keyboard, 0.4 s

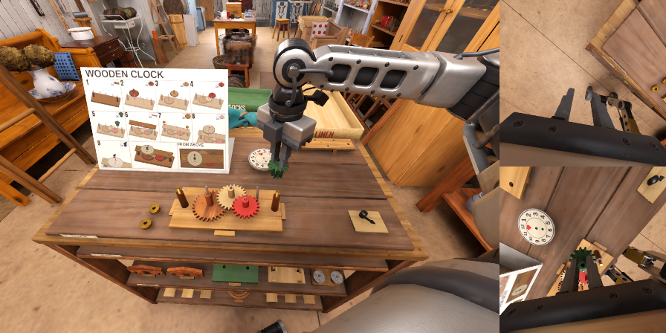R 69 307 329, 0 100 0, 68 0 -73, 15. L -505 278 112, 0 100 0, 91 0 42, 32. Base. Head -23 45. Camera 466, 0 71 71, 100 0 0

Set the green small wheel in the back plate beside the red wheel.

R> a43 r3 s27 x15
